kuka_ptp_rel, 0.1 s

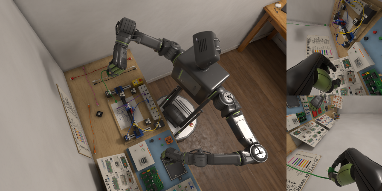R joints 120 44 -56 86 90 -89 -43, 497 -219 602, 74 -20 -64, 26 96 0, 4, tips 17 34 124, 16 61 125, 6 44 65, -10 43 58, -22 41 52. L joints 100 74 -96 112 -73 40 108, 509 248 244, 66 0 -75, 0 100 0, 12, tips 15 -28 124, 15 -66 126, 7 -44 74, -10 -40 66, -22 -39 60. Torso joints 463. Base. Camera 687 215 1424, -27 -27 -92, -77 64 3

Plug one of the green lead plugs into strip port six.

R: GRIP(0.0)
L: GRIP(11.7)
